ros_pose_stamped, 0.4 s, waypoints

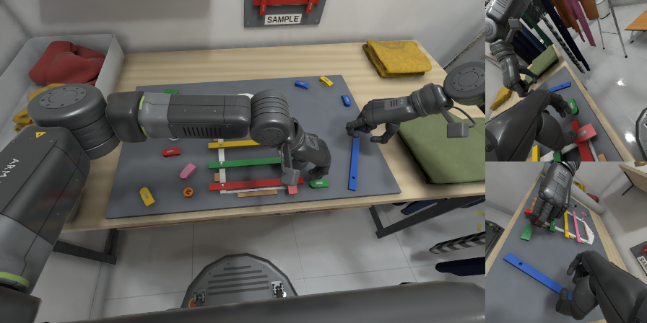R 420 -364 62, 0 0 -100, 41 91 0, 16, tips 17 25 106, 17 68 108, 6 43 74, -10 40 66, -22 39 59. L 333 -183 55, 0 0 -100, -1 100 0, 32, tips 15 -23 124, 23 -70 125, 6 -70 125, -10 -40 66, -22 -39 60. Base. Head -5 54. Camera 101 -9 522, 52 -5 -85, -9 -100 1
right_pose: {position: {x: 0.4198, y: -0.3639, z: 0.0616}, orientation: {x: -0.209, y: -0.978, z: 0.002, w: 0.000}}
right_gripper: {position: 0.0155}
right_thumb: {thumb_x: 0.0165, thumb_y: 0.0255, thumb_z: 0.1064}
right_index: {index_x: 0.0170, index_y: 0.0685, index_z: 0.1079}
right_middle: {middle_x: 0.0063, middle_y: 0.0435, middle_z: 0.0743}
right_ring: {ring_x: -0.0096, ring_y: 0.0400, ring_z: 0.0657}
right_little: {little_x: -0.0215, little_y: 0.0394, little_z: 0.0594}
left_pose: {position: {x: 0.3330, y: -0.1832, z: 0.0549}, orientation: {x: 0.004, y: -1.000, z: 0.001, w: 0.000}}
left_gripper: {position: 0.0322}
left_thumb: {thumb_x: 0.0153, thumb_y: -0.0229, thumb_z: 0.1241}
left_index: {index_x: 0.0234, index_y: -0.0700, index_z: 0.1251}
left_middle: {middle_x: 0.0065, middle_y: -0.0702, middle_z: 0.1253}
left_ring: {ring_x: -0.0097, ring_y: -0.0402, ring_z: 0.0658}
left_little: {little_x: -0.0215, little_y: -0.0394, little_z: 0.0595}
base: {forward: 0.0000, left: 0.0000, turn_left: 0.000}
head: {pan: -0.093, tilt: 0.945}

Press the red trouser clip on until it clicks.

right_pose: {position: {x: 0.4197, y: -0.3649, z: 0.0611}, orientation: {x: -0.209, y: -0.978, z: 0.001, w: 0.001}}
right_gripper: {position: 0.0159}
right_thumb: {thumb_x: 0.0170, thumb_y: 0.0250, thumb_z: 0.1064}
right_index: {index_x: 0.0174, index_y: 0.0682, index_z: 0.1079}
right_middle: {middle_x: 0.0063, middle_y: 0.0435, middle_z: 0.0737}
right_ring: {ring_x: -0.0097, ring_y: 0.0400, ring_z: 0.0650}
right_little: {little_x: -0.0215, little_y: 0.0391, little_z: 0.0595}
left_pose: {position: {x: 0.3320, y: -0.1816, z: 0.0395}, orientation: {x: 0.004, y: -1.000, z: 0.000, w: 0.002}}
left_gripper: {position: 0.0313}
left_thumb: {thumb_x: 0.0154, thumb_y: -0.0240, thumb_z: 0.1244}
left_index: {index_x: 0.0234, index_y: -0.0699, index_z: 0.1251}
left_ring: {ring_x: -0.0098, ring_y: -0.0402, ring_z: 0.0659}
left_little: {little_x: -0.0212, little_y: -0.0393, little_z: 0.0586}
head: {pan: -0.093, tilt: 0.944}
